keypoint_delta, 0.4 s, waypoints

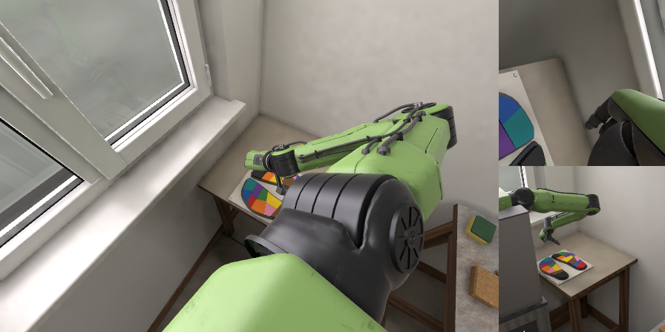R 40 610 420, 22 84 49, -96 9 28, 67, tips 15 -9 124, 15 104 124, 7 43 74, -10 40 66. Base. Head -49 56. Camera 762, 0 82 57, 100 0 0

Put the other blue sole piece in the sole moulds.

R496486510511498493503505497t500497499i500502499m500500500r500500500 B500500500
